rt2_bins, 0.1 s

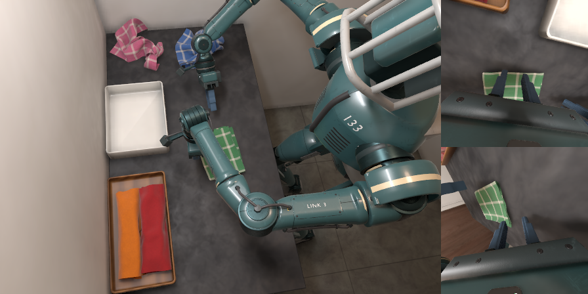R 385 -236 49, -9 70 -71, 8 -71 -70, 32. L 464 -65 73, -1 0 -100, -1 -100 0, 31. Camera 511 372 1063, -12 -40 -91, -99 15 6

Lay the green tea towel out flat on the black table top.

0 125 127 129 128 128 127 181 128 124 126 128 128 133 184
